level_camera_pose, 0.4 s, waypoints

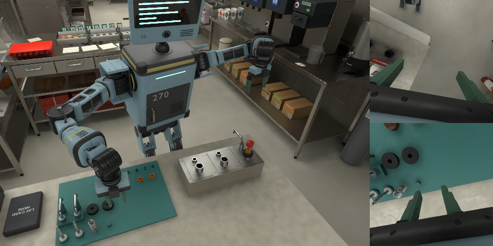R -238 778 544, 0 100 0, 94 0 33, 41. L 384 610 1130, 0 100 0, 84 0 54, 110. Base. Camera 906, 1 60 80, 100 -2 0
R441694386500600500594500533041 L596652532500600500584500554110 B500500500

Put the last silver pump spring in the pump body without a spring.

R417702374500600500594500533041
